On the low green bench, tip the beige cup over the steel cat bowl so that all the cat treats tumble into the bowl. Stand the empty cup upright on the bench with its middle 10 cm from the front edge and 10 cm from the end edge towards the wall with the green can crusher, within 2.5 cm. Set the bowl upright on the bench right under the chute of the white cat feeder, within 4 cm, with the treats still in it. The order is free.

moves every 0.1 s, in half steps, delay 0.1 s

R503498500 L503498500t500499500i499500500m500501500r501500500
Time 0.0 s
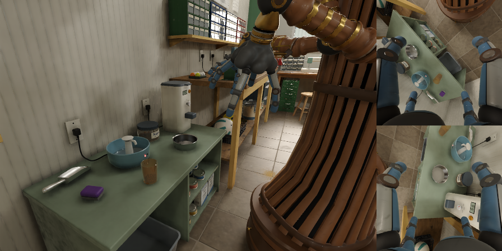C521 R549542528447581476448492585195t500390679i609500679m500609679r391500679e649492463 L546537409490592537586527456196t500610679i610500679m500390679r390500679e653502389

R503498503499504501500t500506500i494500500m500494500r506500500 L496496502501496499500t500494500i494500500m500506500r506500500
R503496503496510502500t500512500i489500500m500489500r511500500 L486494503504488498500t500488500i488500500m500512500r512500500
R503494506494514500500i489500500m500489500r511500500 L476492505507478496500t500489500i488500500m500512500r512500500
R503492506493518502500t500509500i489500500m500489500r511500500 L470488505511472494500t500491500i489500500m500511500r511500500
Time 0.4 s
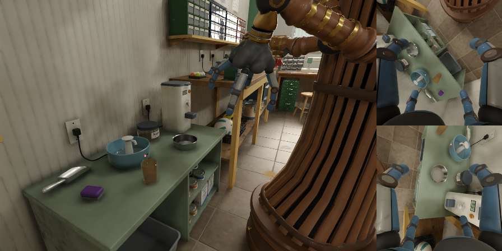C521 R549541529445581477454494589179t500401679i599500679m500599679r401500679e649491461 L543536410488591539590526465178t500599679i599500679m500401679r401500679e651502389

R503492508493522502500t500506500i489500500m500489500r511500500 L466488507511468494500t500494500i489500500m500511500r511500500
R503490508492522500500t500505500i489500500m500489500r511500500 L465488508511468494500t500495500i489500500m500511500r511500500
R504490507490522502500t500505500i489500500m500489500r511500500 L463486507511468494500t500495500i489500500m500511500r511500500
R506490508492524503500t500507500i489500500m500489500r511500500 L465486505511466494500t500493500i489500500m500511500r511500500
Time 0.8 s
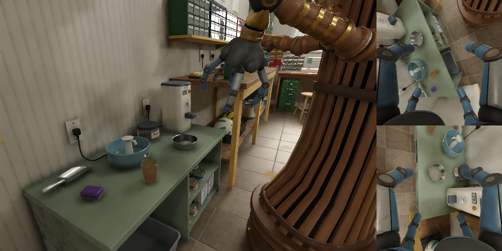C521 R549539531441579481470500595159t500408679i587500679m500587679r413500679e648489457 L535533412483588544597523491158t500592679i586500679m500414679r414500679e646501389

R505490510493524502500t500508500i489500500m500489500r511500500 L465486508513466495500t500492500i489500500m500511500r511500500
R504490507493522502500t500508500i489500500m500489500r511500500e485488475 L465486508513468495500t500491500i488500500m500512500r512500500
R504490507492522503500t500508500i489500500m500489500r511500500 L466486507511468494500t500491500i488500500m500512500r512500500
R503490508490524502500t500509500i489500500m500489500r511500500 L466488507511468494500t500491500i489500500m500511500r511500500
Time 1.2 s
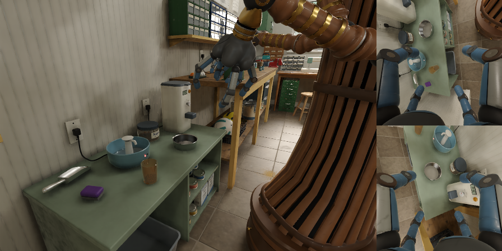C521 R550537533437577487487506599136t500418679i574500679m500574679r426500679e645487451 L526530413476585546597517518135t500581679i573500679m500427679r427500679e642501390

R503490508490524502500t500509500i488500500m500488500r512500500 L465486508511468494500t500491500i495500500m500505500r505500500
R503490508492524503500t500509500i488500500m500488500r512500500 L465486508511468494500t500491500i496500500m500504500r504500500
R505490510493524502500t500509500i488500500m500488500r512500500 L465486508511468494500t500491500
R504490507493522502500t500511500i487500500m500487500r513500500e511492488 L465486508511466494500t500498499i494500499m500506499r506500499
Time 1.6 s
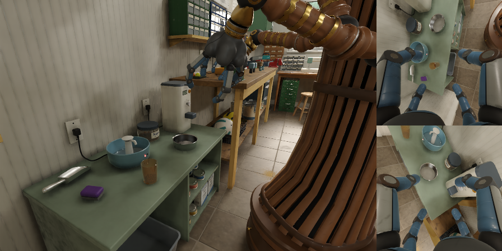C521 R550535535435576494506513599112t500429679i560500679m500560679r440500679e643484446 L517527415469583547590509543117t500570679i566500679m500434679r434500679e638500390

R504490507490522502500t500512500i487500500m500487500r513500500e515492493 L463486507513466495500t500492499i484500498m500516498r516500498
R505490510490524502500t500512500i487500500m500487500r513500500e500490486 L466486507513468495500t500499500i499500500m500501500r501500500
R503490508493524502500t500513500i487500500m500487500r513500500e500488483 L466486507511468494500t500497501i504500501m500496501r496500501
R502492507493524502500t500513500i487500500m500487500r513500500e512492490 L465488508511468494500i509500501m500491501r491500501
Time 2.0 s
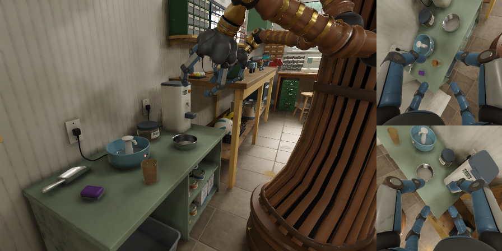C521 R550533537434575501524520595082t500444679i545500679m500545679r455500679e644482444 L509525416462581545576499565108t500566679i561500679m500439679r439500679e635499391

R504490507492522503500t500513499i488500499m500488499r512500499e510492490 L463486509511468494500t500499500
R506490508492522503500t500513499i494500499m500494499r506500499e494488483 L466486509511466494500
R505490510492524500500t500513500i496500500m500496500r504500500e495488485 L466486509510466495500
R502490507492524500500t500500499i498500499m500498499r502500499e510492493 L465486508510468495500
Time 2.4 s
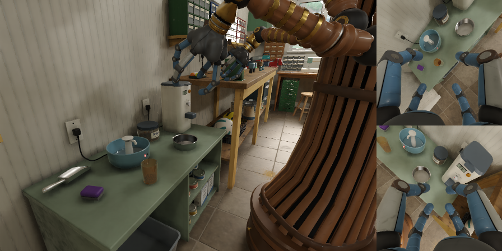C521 R551531539434574508540527588055t500460679i535500679m500535679r465500679e645480441 L500522418455579541556489582111t500565679i566500679m500434679r434500679e631498392

R502490507492524503500t500504498i489500496m500489496r511500496e507492490 L465486508511468494500
R504490507492524503500t500503500i499500500m500499500r501500500e503492489 L465486508511468494500
R505490510493524502500t500503501e510492493 L465486511511468494500
R503490508492522500500t500502501e504492493 L465486508511466494500
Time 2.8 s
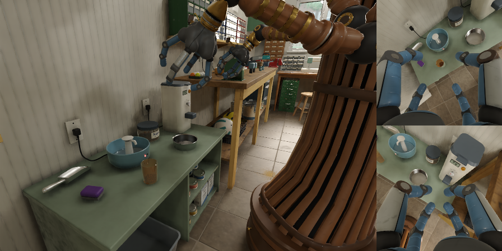C521 R551529541435574515555533577048t500464678i531500678m500531678r469500678e647478439 L491519420449578536533479592111t500565679i566500679m500434679r434500679e626497395

R504490507490522502500t500501499i498500499m500498499r502500499e487490485 L465484508511466494500
R504490507492524503500t500507497i489500495m500489495r511500495e488490483 L463484509511468494500
R502490507493524502500t500501500i499500500m500499500r501500500e503494491 L465486508511468494500
R503490508492524500500t500503500i496500499m500496499r504500499e500496494 L465486508510468495500
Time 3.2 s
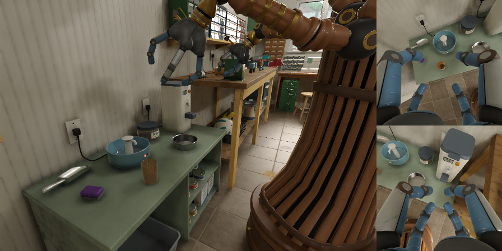C521 R551527543437575521567539563039t500468677i526500676m500526676r474500676e646477436 L482516421445578530507469595111t500565679i566500679m500434679r434500679e620494397

R503490508490524502500t500505499i494500498m500494498r506500498e494494492 L466486509510468495500
R503490508492522503500t500499501i506500502m500506502r494500502e500496497 L465484508511466494500
R504490507493520502500e498496496 L466486509510466493500
R504492507493520502500t500496502e496498496 L466484509510468493500
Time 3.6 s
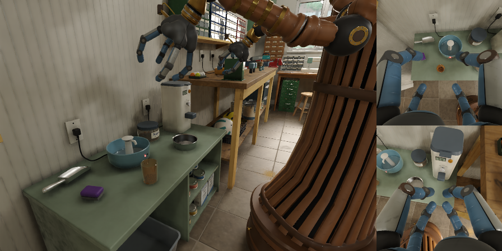C521 R552525544440576527576543548043t500468678i530500678m500530678r470500678e645476435 L474514423443579522481461590111t500565679i566500679m500434679r434500679e613491401

R503492506494518500500m500504501e500500500 L471486508510474495500
R502492504494514500500e504502504 L479492505506480497500
Re503502503 L490492502503488500500
R503498500500502500500 L499496501
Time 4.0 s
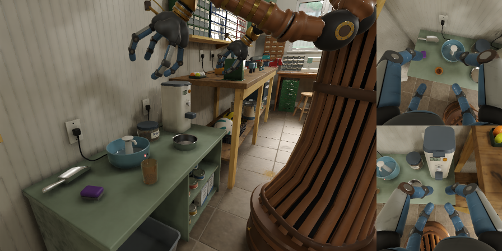C521 R552524546443577530581545538048t500466679i534500679m500534679r466500679e646476436 L468512424442580517466457584111t500565679i566500679m500434679r434500679e608488404

R503498500 L501498501500500500500
L503498500
hold
hold
hold
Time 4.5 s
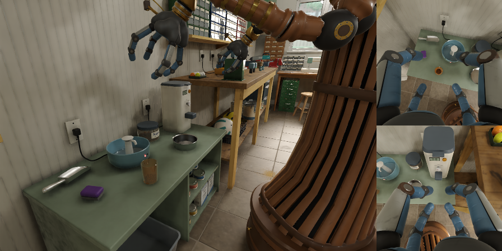C521 R552523546443577530581545538048t500466679i534500679m500534679r466500679e646476436 L468512424442580517466457584111t500565679i566500679m500434679r434500679e608488404

R504498498 L504496501
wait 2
R503500500
R503502500 L501500499
R503506500e500510500 L503506500e497506503
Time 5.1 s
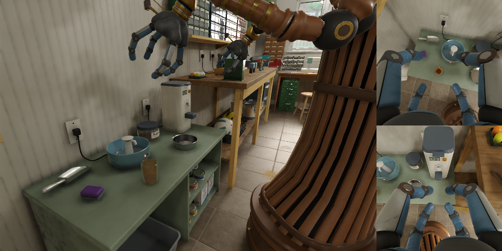C521 R552524546443577530581545538048t500466679i534500679m500534679r466500679e646476435 L468512424442580517466457584111t500565679i566500679m500434679r434500679e608488404

R503514500e500518500 L503512500e497516503
R503520500e499524501 L503520500e497522500
R503526500e499530501 L501526499e497528500
R501534501e499538501 L503534500e497536500
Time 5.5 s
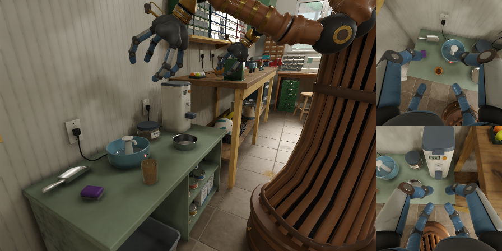C521 R552527546443577530581545538048t500466679i534500679m500534679r466500679e646481435 L468516424442580517466457584111t500565679i566500679m500434679r434500679e608493405

R501542501e499540501 L503540500e497540500
R503546500e500540500 L501546499e500540500
R503548500e501540499 L503548500e500540500
R501542499e499540499 L503542500e499540499
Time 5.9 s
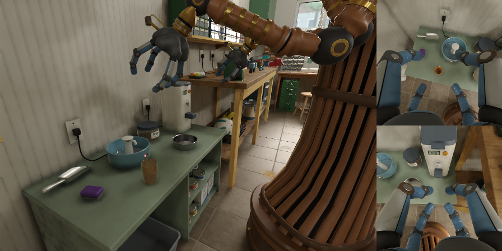C521 R552538546443577530581545538048t500466679i534500679m500534679r466500679e646490436 L468526424442580517466457584111t500565679i566500679m500434679r434500679e609502405

R501540499e499540499 L503538500e499540499
R503540500e500540500 L501538499e497540500
R503540500e500540500 L503540500e497540500
R503536500e497540500 L503536500e497538500
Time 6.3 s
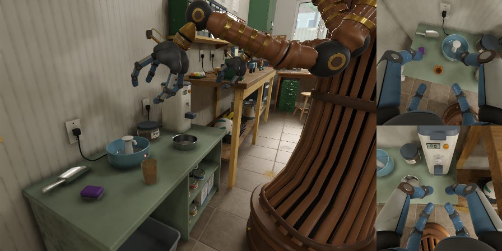C521 R552547546443577530581545538048t500466679i534500679m500534679r466500679e646499436 L468535424442580517466457584111t500565679i566500679m500434679r434500679e609511405

R503538500e497540500 L503536500e497538500
R501536501e499540501 L501536501e497538500
R501536501e499540501 L503536500e497538500
R501538499e499538499 L501538499e497538500
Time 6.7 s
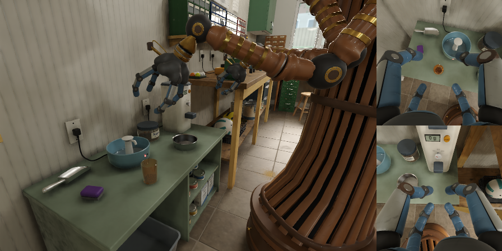C521 R552556546443577530581545538048t500466679i534500679m500534679r466500679e646508436 L469544424442580517466457584111t500565679i566500679m500434679r434500679e609520405

R501538499e499540499 L503538500e497538500
R503538500e500540500 L503536500e497538500
R503536500e500540500 L503536500e497538500
R503540500e499540499 L501538501e497538500
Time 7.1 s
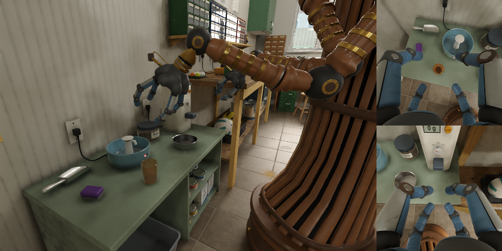C521 R552565546443577530581545538048t500466679i534500679m500534679r466500679e646516436 L469553424442580517466457584111t500565679i566500679m500434679r434500679e609529405

R503540500e497540500 L500538500e497538500
R501538501e499540501 L501536499e497538500
R500536500e499540501 L503536500e499538501
R501538499e499540499 L503538500e499538501
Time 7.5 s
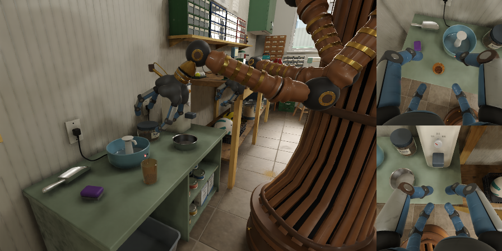C521 R552574546443577530581545538048t500466679i534500679m500534679r466500679e646525436 L468562424442580517466457584111t500565679i566500679m500434679r434500679e608538405

R503538500e499540499 L503538500e497540500
R503538500e500540500 L501538499e499540499
R503540500e500540500 L501540499e499538499
R500538500e497540500 L501536501e497538500
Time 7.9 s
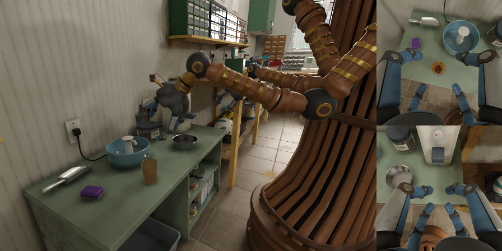C521 R552583546443577530581545538048t500466679i534500679m500534679r466500679e646534436 L469571424442580517466457584111t500565679i566500679m500434679r434500679e609547405

R500536500e497540500 L501534501e497538500
R503536500e500540500 L503536500e497538500
R503538500e500540500 L503538500e499540501
R503538500e499540499 L503538500e499540501
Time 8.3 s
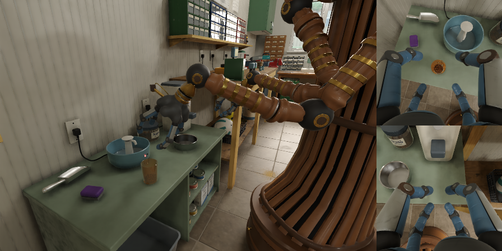C521 R552591546443577530581545538048t500466679i534500679m500534679r466500679e646543436 L469579424442580517466457584111t500565679i566500679m500434679r434500679e609556405

R501540501e499540499 L501538499e497540500
R500540500e500540500 L501538499e497538500
R501538499e500540500 L500538500e497538500
R503536500e499540499 L501536501e497538500
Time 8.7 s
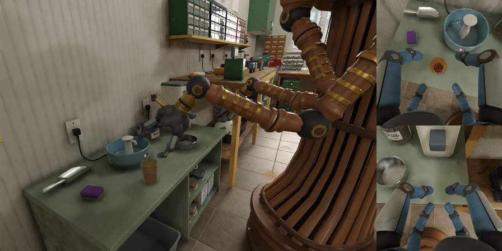C521 R552600546443577530581545538048t500466679i534500679m500534679r466500679e646552435 L469588424442580517466457584111t500565679i566500679m500434679r434500679e608564405

R503532500e497540500 L503532500e497538500
R501526501e497540500 L501526499e496538502
R500520500e497530500 L500518500e494528500
R500512500e500516500 L501510501e497514500
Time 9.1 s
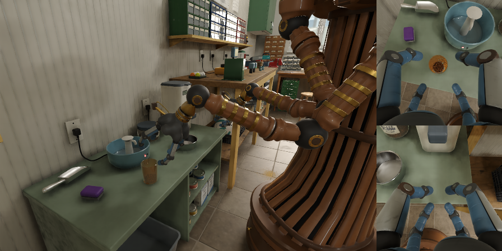C521 R552607546443577530581545538048t500466679i534500679m500534679r466500679e646560435 L469595424442580517466457584111t500565679i566500679m500434679r434500679e608572405

L503504500
R503502500
hold
hold
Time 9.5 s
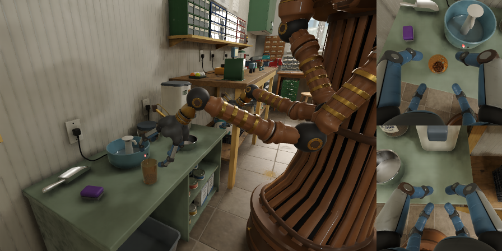C521 R552608546443577530581545538048t500466679i534500679m500534679r466500679e646561436 L469596424442580517466457584111t500565679i566500679m500434679r434500679e608573405

hold
L494512500
L487528502
L477544503
L473554505t500497500i497500500m500503500r503500500
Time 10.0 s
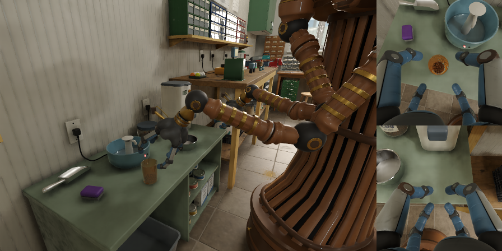C521 R552608546443577530581545538048t500466679i534500679m500534679r466500679e646561436 L466601424442580517466457584111t500565679i566500679m500434679r434500679e607572405

L476554505t500495500i495500500m500505500r505500500
L483548503t500495500r505500500
L486540503t500498500r503500500
L487534502t500495499i492500499m500508499r508500499
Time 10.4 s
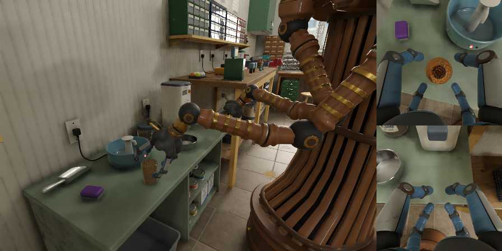C521 R552608546443577530581545538048t500466679i534500679m500534679r466500679e646561436 L461613425443580517466458584103t500561679i562500679m500438679r438500679e604571405

L490530502t500498500i497500500m500503500r503500500
L496524502t500499500i499500500m500501500r501500500
L499512501t500502500i502500500m500498500r497500500
Li502500500m500498500r498500500
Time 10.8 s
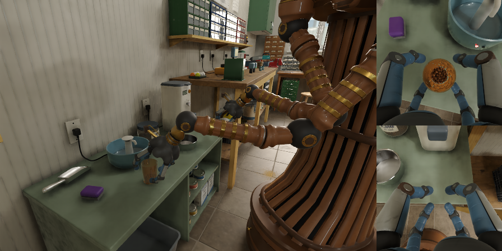C521 R552608546443577530581545538048t500466679i534500679m500534679r466500679e646561436 L459619426442580517466457584097t500559679i558500679m500442679r442500679e603570405

Lt500501500
Lt500497500i497500500m500503500r503500500
Lt500496500i495500500m500505500r505500500
Lt500495500
Lt500495500i495500500m500505500r505500500
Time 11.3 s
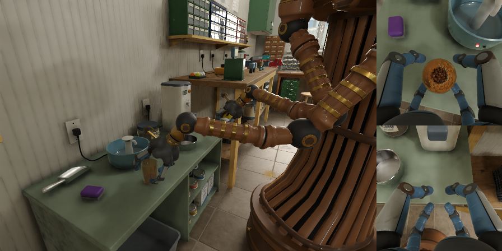C521 R552608546443577530581545538048t500466679i534500679m500534679r466500679e646561436 L459619426442580517466457584092t500556679i555500679m500445679r444500679e603570405

Lt500496500i495500500m500505500r505500500
Lt500496500i495500500m500505500r505500500
Lt500496500i495500500m500505500r505500500
Lt500496500i495500500m500505500r505500500
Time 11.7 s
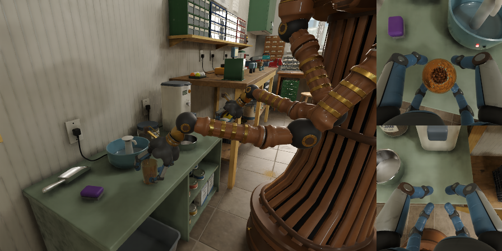C521 R552608546443577530581545538048t500466679i534500679m500534679r466500679e646561436 L459619426442580517466457584082t500551679i550500679m500450679r450500679e603570405

Lt500496500i495500500m500505500r505500500
Lt500496500i495500500m500505500r505500500
Lt500496500i495500500m500505500r505500500
Lt500496500i495500500m500505500r501500500
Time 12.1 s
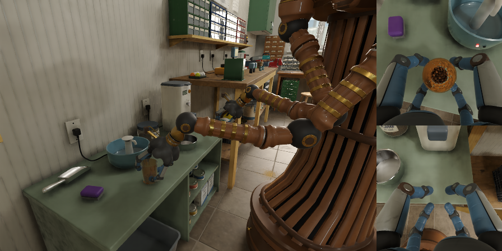C521 R552608546443577530581545538048t500466679i534500679m500534679r466500679e646561436 L459619426442580517466457584072t500546679i545500679m500455679r454500679e603570405

Lt500496500i501500500m500499500
Lt500498499i496500498m500504498r505500498
Lt500495498i491500497m500509497r510500497
Li490500497m500511497r511500497
hold
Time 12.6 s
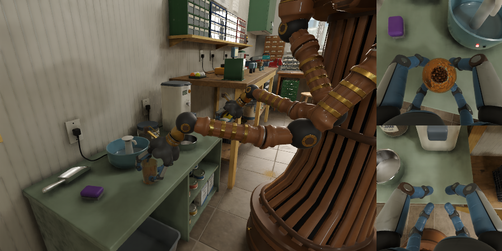C521 R552608546443577530581545538048t500466679i534500679m500534679r466500679e646561436 L459619426442580517466457584068t500544678i543500678m501456678r456501678e603570405

L501486499i493500498m498508497r509498497
L501472499
L503460500
L501452501i494501498m498507498
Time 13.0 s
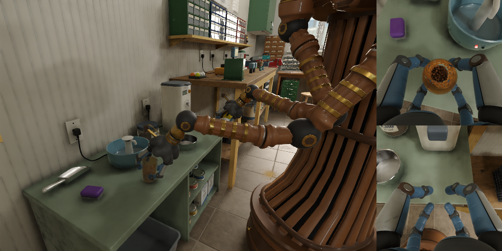C521 R552608546443577530581545538048t500466679i534500679m500534679r466500679e646561436 L459616426442580517466457584067t500543678i542500678m501457678r456501678e603570406

L501460501
L500472500
L500486500r508497498
Lm497508498
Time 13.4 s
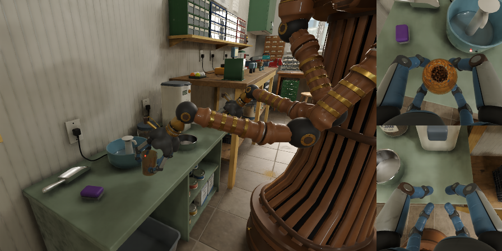C521 R552608546443577530581545538048t500466679i534500679m500534679r466500679e646561436 L459608426442580517466457584067t500543678i542500678m501457678r456501678e602569406

hold
Lr509497497
hold
hold
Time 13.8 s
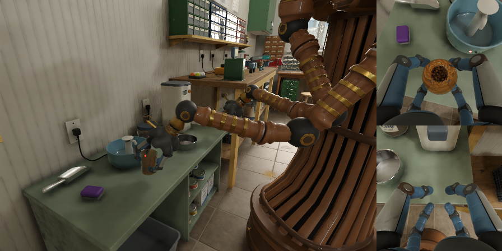C521 R552608546443577530581545538048t500466679i534500679m500534679r466500679e646561436 L459608426442580517466457584067t500543678i542500678m501457679r456501679e602569406

L507496507494506503500
L513494518490514505500t500493498i489501497m497513496r514497496
L521494528485522505500t500490497i485501495m497516494r518497494
L524494533480528506500m496517494
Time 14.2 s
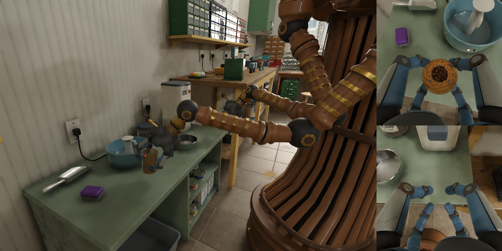C521 R552608546443577530581545538048t500466679i534500679m500534679r466500679e646561436 L460608429442580517473461588066t500543678i541500678m501457679r456501679e604570406

L525492535479530508500
L524492536479530508500m496517493r518497493
L524492536480530506500r518496493
L525494535480530506500
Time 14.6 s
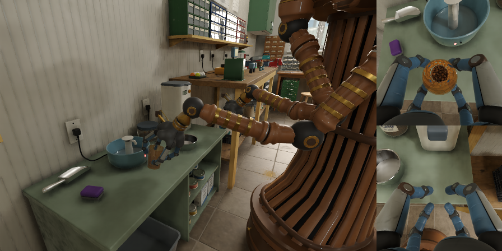C521 R552608546443577530581545538048t500466679i534500679m500534679r466500679e646561436 L466606437442579517496476597065t500542678i541500678m500458678r457501679e607572406

L524492536479530508500
L522494535479528508500
L524494536480528506500
L522494538480530506500
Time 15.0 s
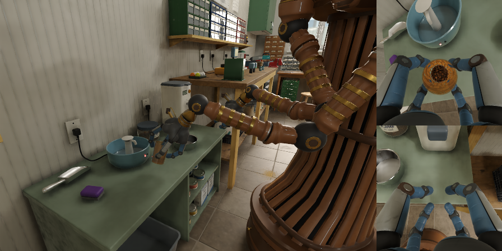C521 R552608546443577530581545538048t500466679i534500679m500534679r466500679e646561436 L470605445441579518519493598065t500542678i541500678m500458678r457501679e610574406

L519494538480530506500
L519494538482530508500
L517494538482530508500
L515494539480530506500
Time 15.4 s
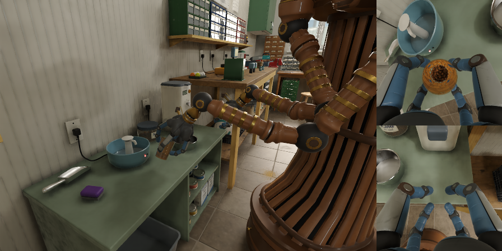C521 R552609546443577530581545538048t500466679i534500679m500534679r466500679e646561436 L475604454441579519542509590065t500542678i541500678m500458678r457501679e612574407

L515494539479528508500
L515496542480528509500
L514496543479530508500
L512496542480530506500i486502495m495517494r518495493
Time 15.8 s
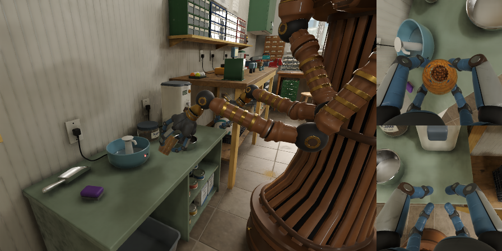C521 R552609546443577530581545538048t500466679i534500679m500534679r466500679e646561436 L478604463441578520560526576065t500542678i541500678m500458678r457501679e611574408

L511496544482530508500
L508496544480528509500
L508496544479528508500
L507498545479530508500
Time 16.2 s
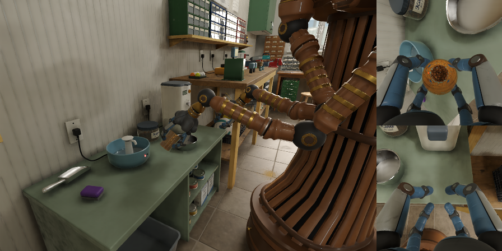C521 R552609546443577530581545538048t500466679i534500679m500534679r466500679e646561436 L479603473441578521573540555065t500542678i541500678m500458678r457501679e609573410

L506498547480530509500
L506498547480530509500
L506500547479530508500
L503498549482528508500i487502496r519494493
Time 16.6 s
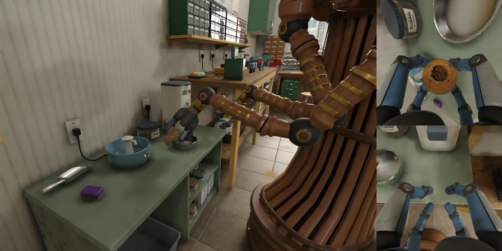C521 R552609546443577530581545538048t500466679i534500679m500534679r466500679e646561436 L480604483441578522580552529065t500542678i541500678m500458678r457501679e606570412

L500498550482528508500
L500500550479530508500
L500500550480530509500
L500500550480528509500
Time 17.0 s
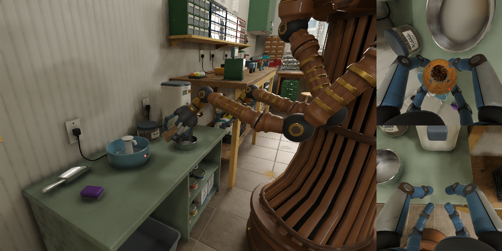C521 R552609546443577530581545538048t500466679i534500679m500534679r466500679e646561436 L480604495442578522580559502065t500542678i541500678m500457678r457500679e601566416

L500498550480530509500t500492497m494518493
L500498550480530509500
L498500548482528508500
L500498547482528508500
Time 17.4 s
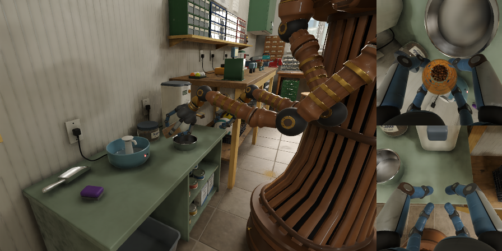C521 R552609546443577530581545538048t500466679i534500679m500534679r466500679e646561436 L479605506442578523574563474065t500542678i541500678m500458678r457500679e596561421

L501498534486522506500
L501498523490514505500
L502498510
L503496503500502500500
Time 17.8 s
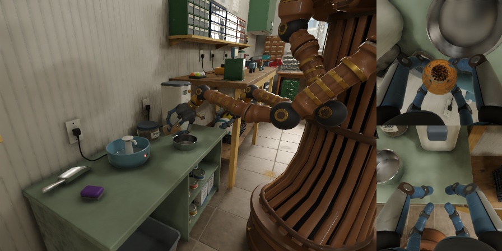C521 R552609546443577530581545538048t500466679i534500679m500534679r466500679e646561436 L479605513442578523566562458065t500542678i541500678m500458678r457500679e594558424

hold
hold
hold
hold
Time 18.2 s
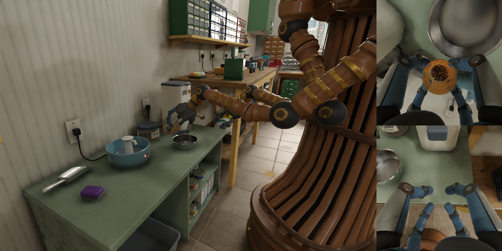C521 R552609546443577530581545538048t500466679i534500679m500534679r466500679e646561436 L479605514442578524566562458065t500542678i541500678m500458678r457500679e594558423

hold
hold
L504500501499504510500
L509506503496510518500i488503496m493518493r518494493
